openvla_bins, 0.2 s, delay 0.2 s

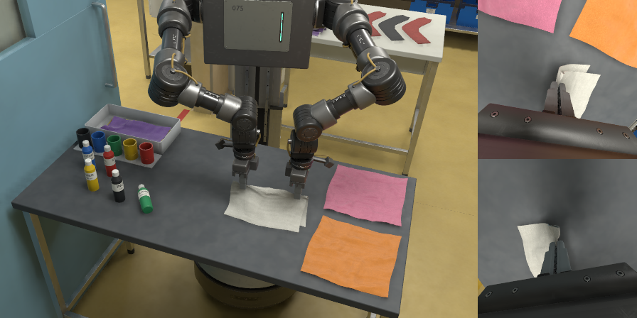R 14 83 1659, -1 80 60, 26 -58 77, 2. L 188 113 1624, -2 80 60, -26 58 -77, 2. Base. Camera 1142, 1 -80 -61

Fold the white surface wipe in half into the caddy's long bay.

122 114 118 129 124 125 0 123 112 122 127 124 125 11 128 128 128
